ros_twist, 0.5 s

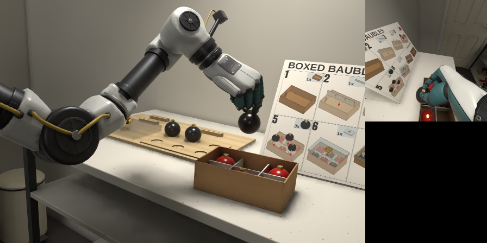R 606 -511 170, 54 -8 -84, -16 -99 0, 1, tips 15 34 124, 16 56 125, 7 45 63, -10 43 56, -22 42 51. Base. Camera -86 -769 315, 82 51 -25, 54 -84 5

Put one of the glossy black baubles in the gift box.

twist: {linear: {x: -0.128, y: -0.141, z: -0.039}, angular: {x: -0.02, y: 0.01, z: -0.60}}
gripper: {position: 0.000}
thumb: {thumb_x: 0.000, thumb_y: 0.000, thumb_z: 0.000}
index: {index_x: 0.000, index_y: 0.000, index_z: 0.000}
middle: {middle_x: 0.000, middle_y: 0.000, middle_z: 0.000}
ring: {ring_x: 0.000, ring_y: 0.000, ring_z: 0.000}
little: {little_x: 0.000, little_y: 0.000, little_z: 0.000}
cmd_vel: {linear: {x: 0.000, y: 0.000}, angular: {z: 0.000}}
